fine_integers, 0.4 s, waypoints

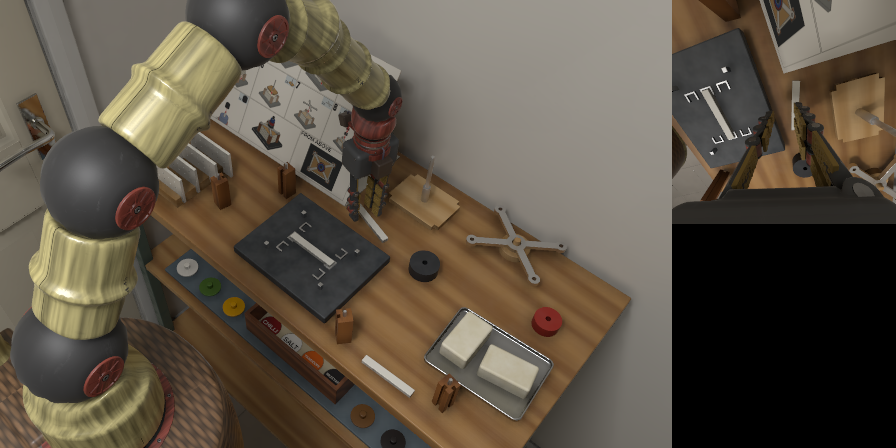R 634 46 69, -1 0 -100, 97 -24 -1, 32. Base. Camera -51 -472 1081, 47 41 -78, 68 -73 3
63444,4595,6857,-24622,-19378,120,3208,0,0,0

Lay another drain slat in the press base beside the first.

65678,4204,5664,-24997,-18995,61,3209,2,0,-1
